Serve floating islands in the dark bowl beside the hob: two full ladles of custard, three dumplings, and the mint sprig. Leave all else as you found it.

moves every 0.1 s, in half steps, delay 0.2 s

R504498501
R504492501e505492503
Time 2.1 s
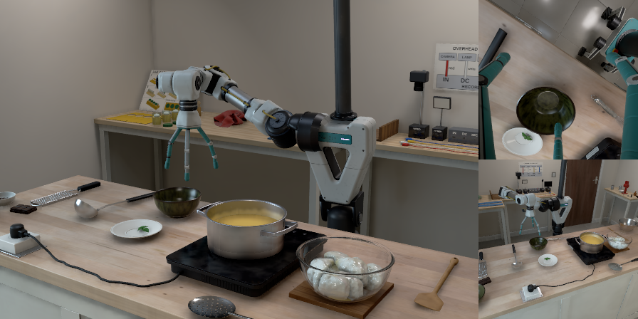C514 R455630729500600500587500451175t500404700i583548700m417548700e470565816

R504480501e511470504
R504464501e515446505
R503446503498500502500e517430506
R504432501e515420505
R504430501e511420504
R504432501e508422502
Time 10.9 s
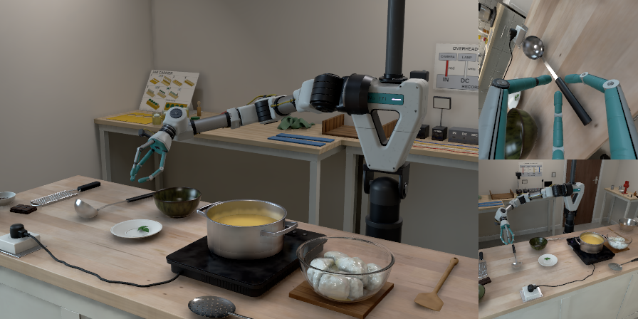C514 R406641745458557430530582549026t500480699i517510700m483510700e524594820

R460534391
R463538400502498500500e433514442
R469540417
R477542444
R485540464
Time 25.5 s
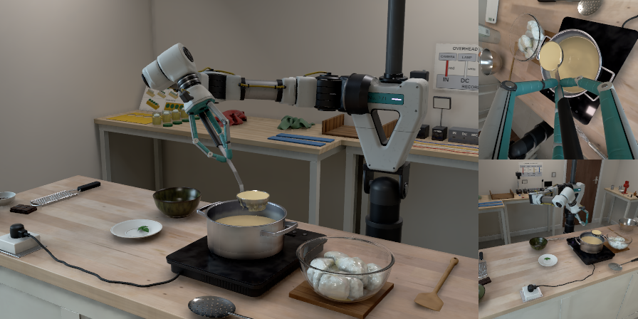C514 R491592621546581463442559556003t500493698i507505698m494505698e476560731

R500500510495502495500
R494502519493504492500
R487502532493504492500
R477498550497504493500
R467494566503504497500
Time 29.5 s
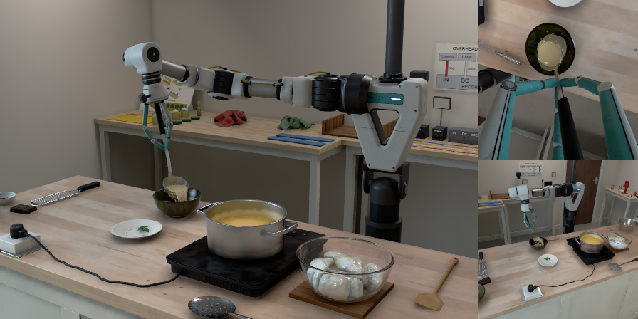C514 R438606715516599499433512574003t500492698i507505698m494505698e483564778

R528486473521500517500
R539486463529500525500e494458470
R547486453536500530500e492438461
R552488448543500536500e492422451
R553490446544500540500e491416437
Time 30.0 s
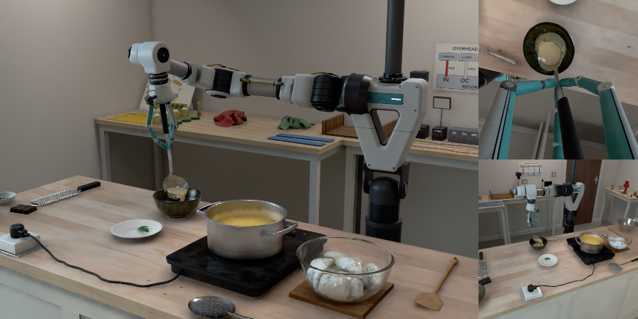C514 R441605711507599510433497574003t500492698i507505698m494504698e482562775

R552496450543500538500e493420429
R548504451539500535500e494430417
R545512453538500533500e495436409
R546518451538500533500e498440395
R545522453536500532500e502446388
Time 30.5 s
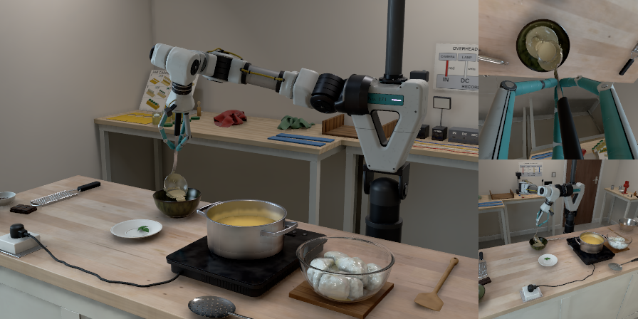C514 R449604702483591539438460567003t500492699i507504698m494504698e480546763

R542522456534500530500e505456384
R537522463531500527500i494497498e509464393
R528516475522500519500e507478420
R518510485513500513500e505490448
Re503496476
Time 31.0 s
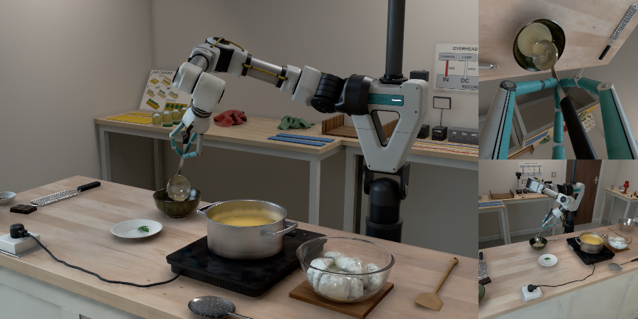C514 R455608694465573559450432554003t500491699i507504698m494504698e481535740

R506500499
hold
hold
hold
R502492502498500498500
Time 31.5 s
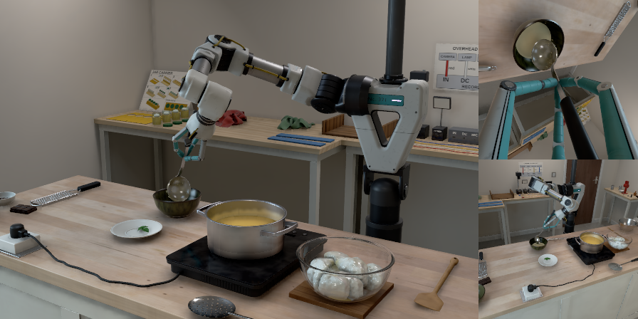C514 R456609693463569562452428551003t500491699i507504698m494504698e482533734

R499486506495500495500
R493472513486500489500
R485458521477500483500
R477446530471500475500
R472440535466500470500
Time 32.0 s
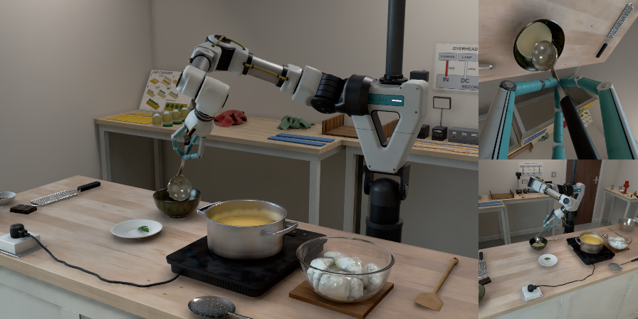C514 R455607694465573559450432554003t500491699i507504698m494504698e482533737

R472442533464500470500i494496497m505497498
R478444524464500470500
R493448503467500472500e503514550
R509452475473500476500e502500517
R531454443480500481500e502480480
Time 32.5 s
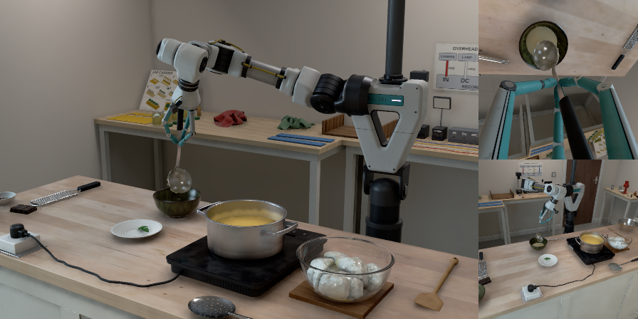C514 R451597698482590539439458567003t500491699i507504698m494504698e481538756

R547458418483500486500e501474457
R558458402486500489500e503468441
R562460397486500489500e504466433
R564460395486500489500e507466432
R564462395486500489500e509468432
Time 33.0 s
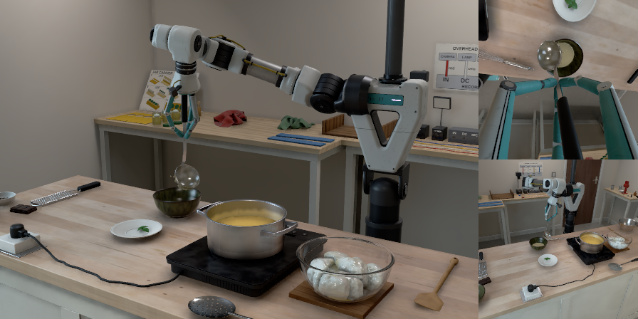C514 R458590684493596526435476572003t500491699i507504698m494503698e482535753

R564462393486500489500
R564464395486500489500
R564466393486500489500
R564468393486500489500
R567474390488500491500
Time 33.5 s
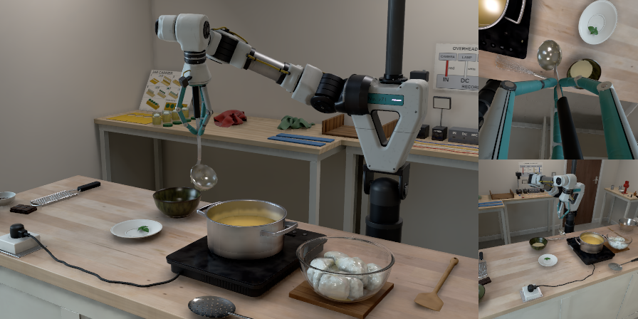C514 R470583663501598518433487573003t500491699i507504698m494503698e484528738

R570480386490500492500e523484415
R573488383e529484406
R575494381493500496500e532488402
R578500380e534494399
R578504380495500497500e539500398
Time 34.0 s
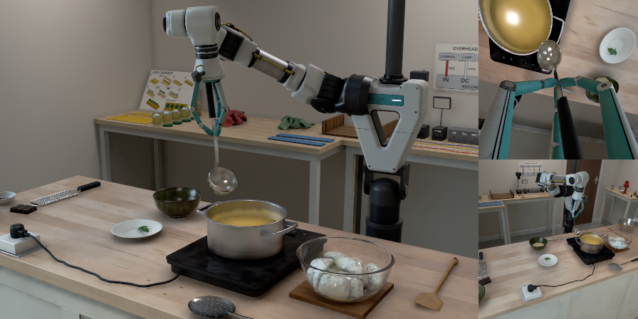C514 R484579640507599511433496574003t500491699i507504698m494503698e488524721

R572510387
R565518398
R552530419496500499500
R540540441
R526552465
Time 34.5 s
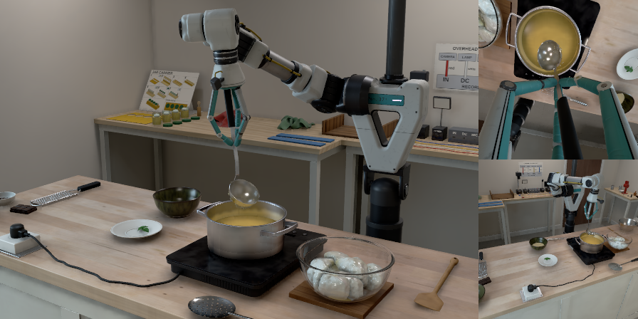C514 R497582616508599509433499574003t500491699i507504698m494503698e496523700

R517562479
R511568488
R508570493t500504499i495497499
R507568495497500497500
R504566501495500495500e480530508
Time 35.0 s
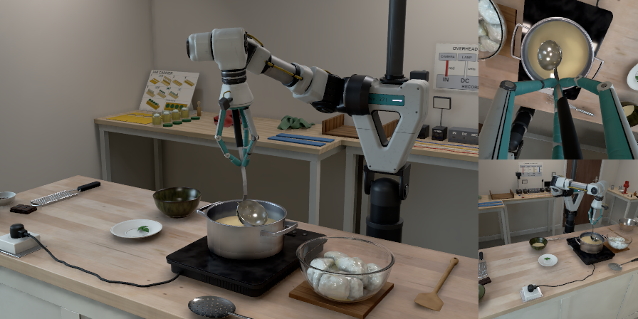C514 R501593609508599508433500574003t500491699i507504698m494503698e497528693

R494556511488502489500
R485546523481502484500
R474536535472500478500i494497497
R468530542465500472500
R465530546462500469500
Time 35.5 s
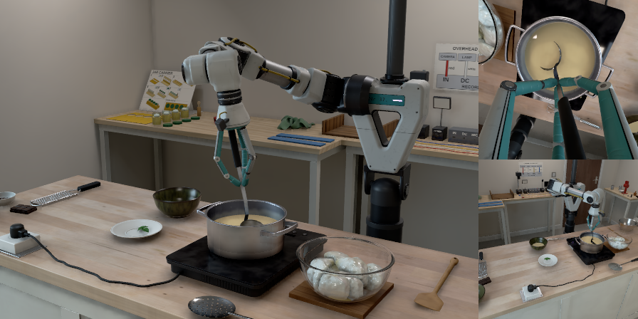C514 R501606610515599502433509574003t500492699i507504699m494504698e492533697

R466532544462500467500
R468530542464500468500
R473528537466500470500
R481510529474500478500
R490488518483500486500
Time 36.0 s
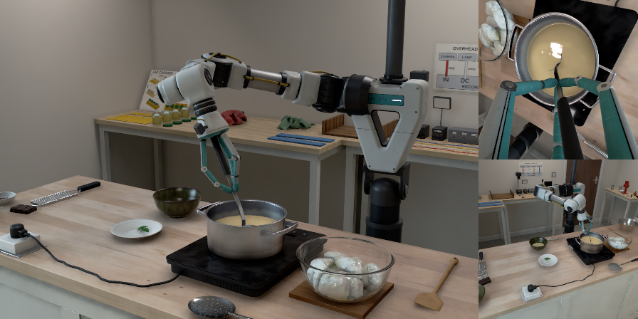C514 R495612617535591478438540568003t500492699i507504698m494504698e480546720

R498464508
R503448503
R504432501
R504422501e505476495
R504418501498500498500t501502499i494495497e506472499
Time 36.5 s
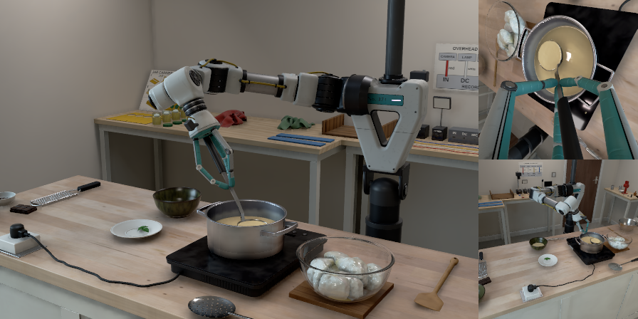C514 R493608619542585469442551563003t500492699i507505698m494504698e477551730

R503422503m506497497
R501436504495500497500
R498450508493500494500
R496468509492500492500
R494480511490500492500
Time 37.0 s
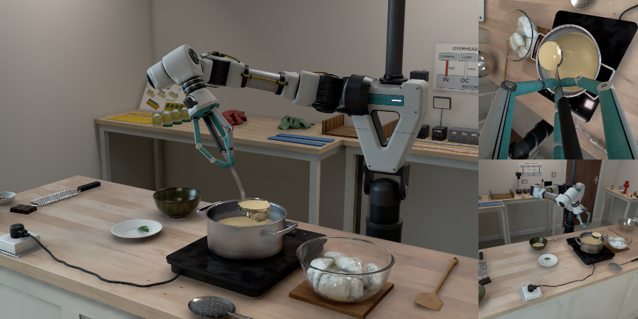C514 R493594619543585468442553563003t500492698i507505698m494505698e478546730

R496488509492500492500
R499494506493500494500i493496497
hold
hold
hold
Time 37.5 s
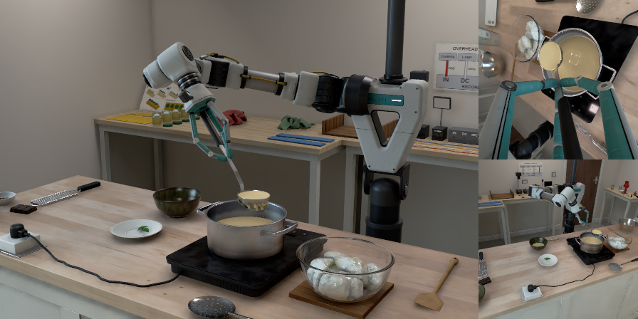C514 R492591621547581464445558560003t500492698i507505698m494505698e477548733

Rm506496497
hold
hold
hold
R503494503498500500500
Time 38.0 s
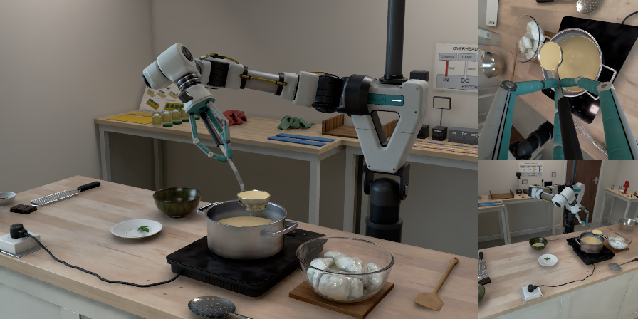C514 R492591621547581464445559560003t500492698i507505698m494505698e477548733

hold
hold
R504496501
hold
hold
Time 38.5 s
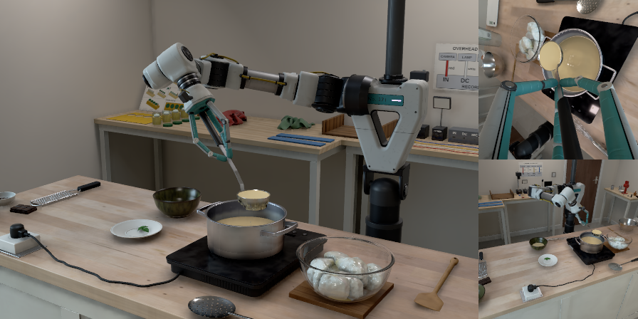C514 R492591621547580463445559559003t500492698i507505698m494505698e477548734

hold
hold
hold
R503498505498500498500
R500500510497502495500
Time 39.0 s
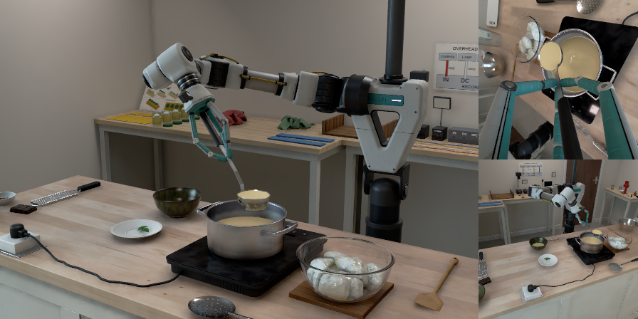C514 R492591621547580463445559559003t500492698i507505698m494505698e477548733

R493504521495504493500
R485504532496506491500
R475500550500506492500
R465494564505504495500
R453488584508502500500
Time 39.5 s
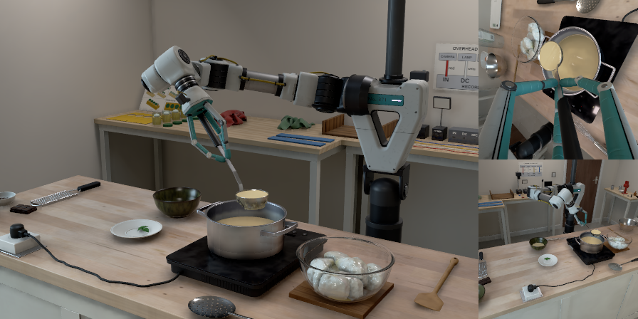C514 R490592623549578461449562560003t500492698i507505698m494505698e477550737

R446486597508500502500m507497497
R439488610505500503500e503508568
R436494617
R433500618
R433506618
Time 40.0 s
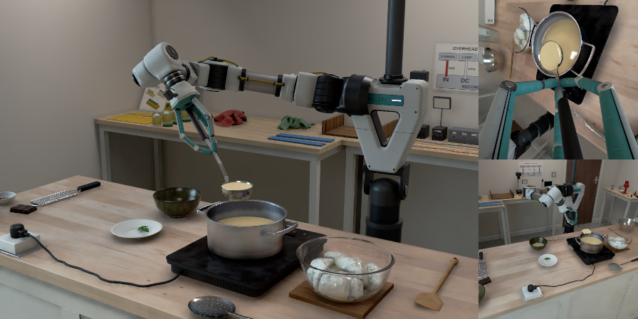C514 R480591641548580464450559563003t500493698i507505698m494505698e477552747

R433512618m506496497
R433516618
R433520618
R433524618
R434526616
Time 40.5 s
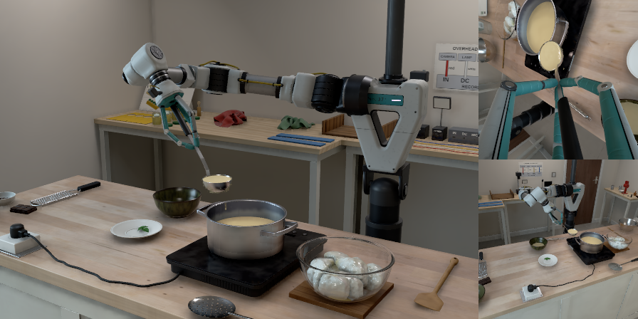C514 R465594664548580464449559563003t500493698i507505698m494505698e478557762

R435530617
R436530617
R436530617502500500500
R436528613
R439526611503500503500
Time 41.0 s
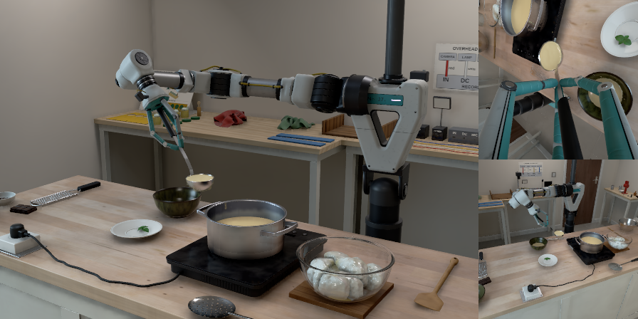C514 R451600688548580464449559563003t500493698i507505698m494505698e481563773

R444526605505500503500
R448526597
R454526588505500503500
R461524577507500506500
R470520563508498508500
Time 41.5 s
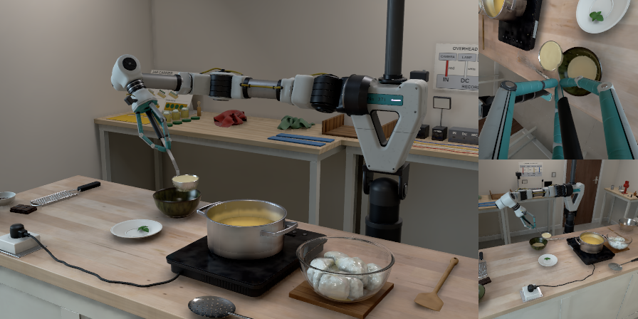C514 R439606709547581466449557565003t500493698i507505698m494505698e483565777

R479514549512498511500
R492504529517498514500
R503492513522500519500
R516482493526500522500
R527474481529500527500t500501500
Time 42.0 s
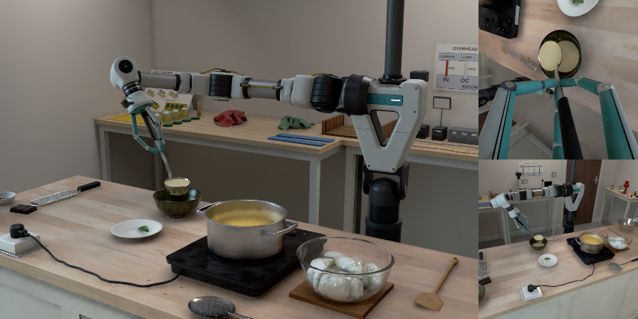C514 R432611720542587473445548568003t500493698i507505698m494505698e483565778

R534468468532500530500
R539466461536500532500
R543468454536500532500
R546472451538500533500
R546478451538500533500e491464465
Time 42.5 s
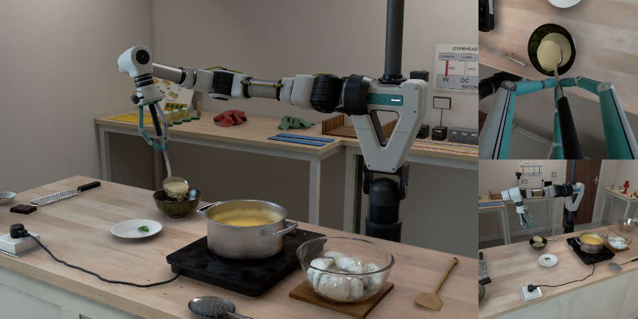C514 R436607717524597493438521576003t500492699i507505698m494504698e483564779

R548480451538500533500e492446461
R548486451538500533500e492434459
R550490451538500533500e493428449
R550494450540500533500m506498498e491430437
R550500450540502533500e492436426
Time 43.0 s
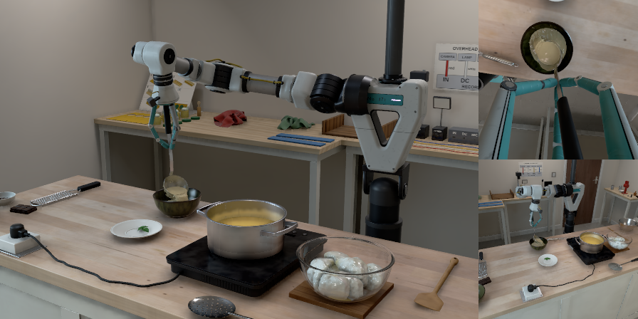C514 R443604708502598519437486577003t500491699i507504698m494504698e482557773

R548508449538502533500t500503499e492440414
R548512449538500533500i494497498e496438405
R546518451538500533500m505497498e499442393
R545520453538500533500e503448384
R542522458534500530500e507456385
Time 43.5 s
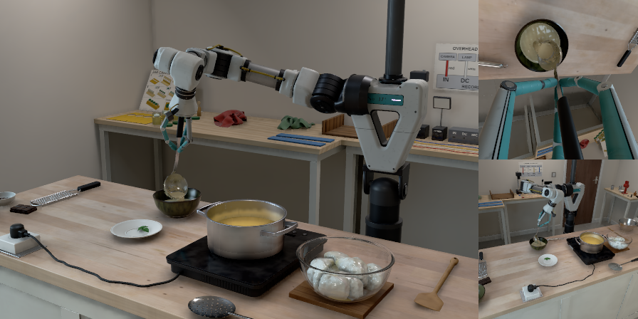C514 R450605700480587545445452569003t500491699i507504698m494504698e480543757

R537522463529500527500e511464394
R526516475520500519500e509480422
R518510485512500513500
hold
R506500499502500502500
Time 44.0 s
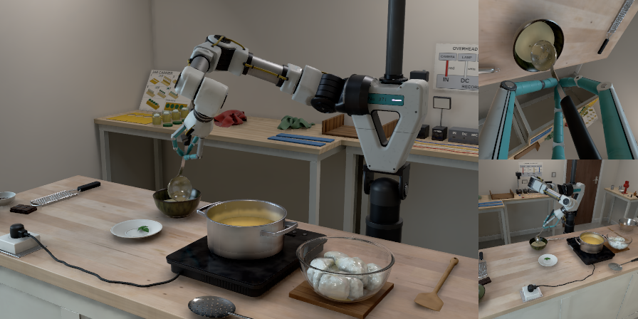C514 R456608693465570562456429556003t500491699i507504698m494504698e482533736

R504498501
hold
hold
hold
hold
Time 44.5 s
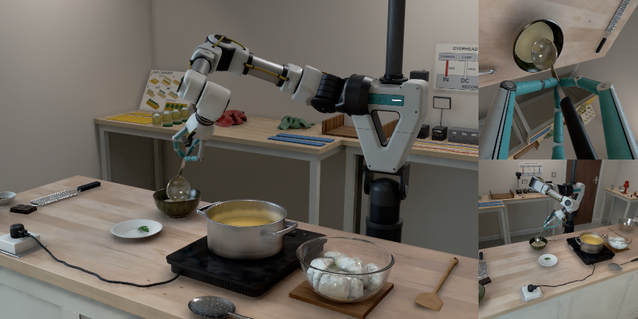C514 R456609693464569563457428555003t500491699i507504698m494504698e482533733

R504496501502500500500
hold
hold
hold
hold
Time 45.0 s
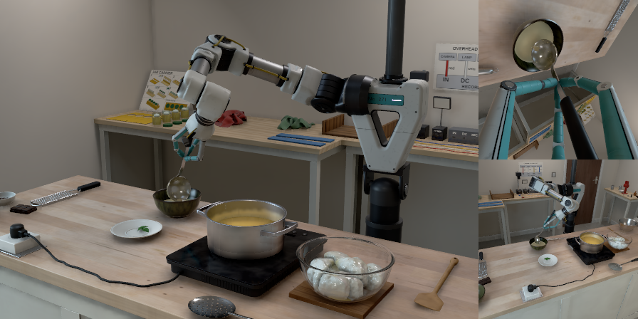C514 R456609693464569563457428554003t500491699i507504698m494504698e482533733

hold
R502494502498500500500
R498490508495500497500
R490482518486502491500
R479474530477504485500
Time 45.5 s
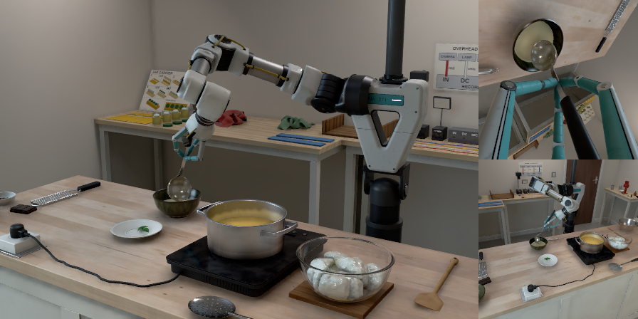C514 R456608693464569563457428554003t500491699i507504698m494504698e482533733

R470466543468508477500
R464462552465510474500
R461460555461510471500
R461460555461508471500
R461460555461508471500e507546598
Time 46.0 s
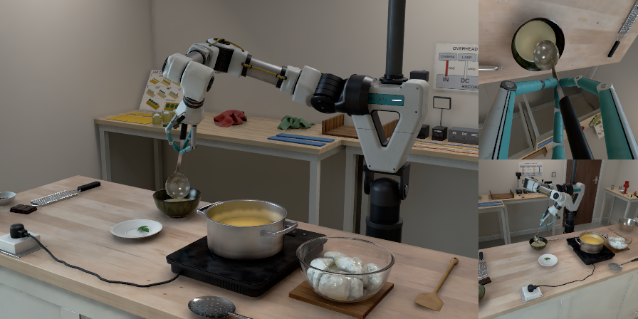C514 R452604699477583551451445568003t500491699i507504698m494504698e481536748

R460460553461508473500e510540584
R460462553461510473500e512536574
R460468551460512475500e511540564
R459480546462514479500e507552553
R456494542462518486500
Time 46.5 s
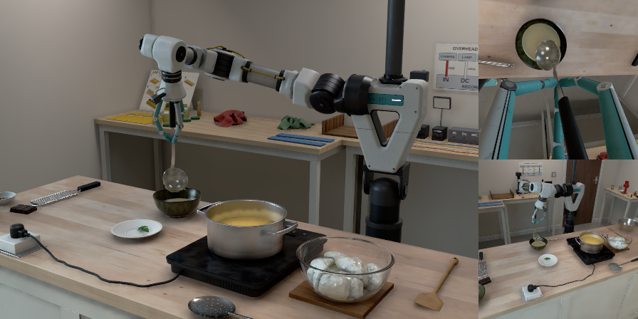C514 R444598708497596526448476582003t500491699i507504698m494504698e482545767

R454512533463524492500t501504498i494496497m504498498
R451526528464530496500
R450534524465534501500
R450538524465534501500
R450538522465534502500
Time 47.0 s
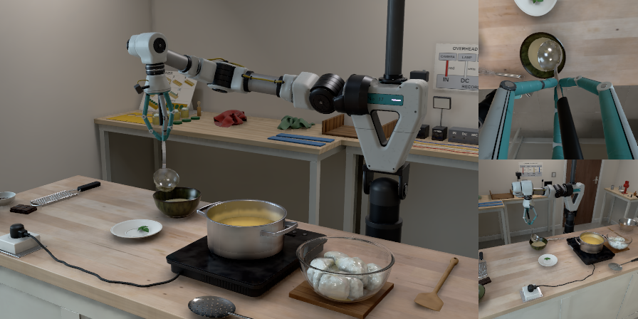C514 R435600713508600499460504592003t500492698i506504698m494504698e483557777

R450540522465536502500e518566539
R450540522465536503500e522558540
R452542524465536502500e526550542
R452540524465536502500
R452540522465536502500
